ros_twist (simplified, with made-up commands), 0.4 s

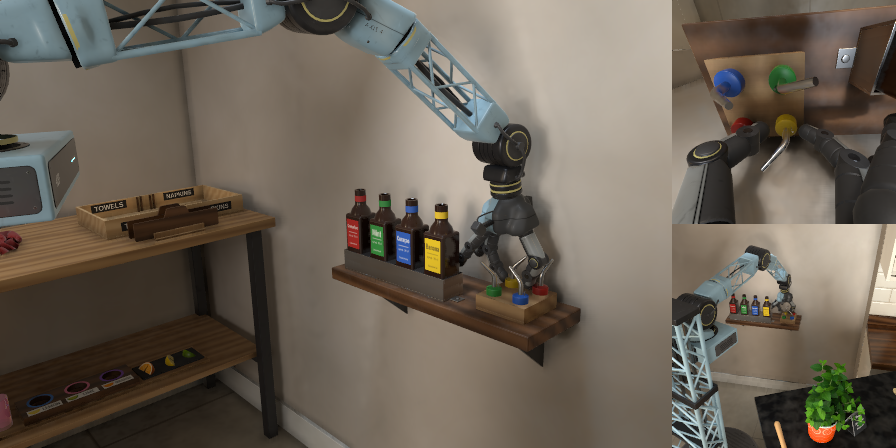R 973 94 875, 16 2 -99, -25 97 -2, 39, tips 0 -32 175, 30 125 157, 0 31 178, -30 125 157. Base. Camera 282 -868 1301, 30 92 -26, 95 -32 -5

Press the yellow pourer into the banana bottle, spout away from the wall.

twist: {linear: {x: -0.002, y: -0.001, z: 0.025}, angular: {x: 0.00, y: 0.00, z: 0.00}}
gripper: {position: 0.037}
thumb: {thumb_x: 0.000, thumb_y: 0.011, thumb_z: 0.000}
index: {index_x: 0.000, index_y: 0.000, index_z: 0.000}
middle: {middle_x: 0.000, middle_y: 0.000, middle_z: 0.000}
ring: {ring_x: 0.000, ring_y: 0.000, ring_z: 0.000}
cmd_vel: {linear: {x: 0.000, y: 0.000}, angular: {z: 0.000}}
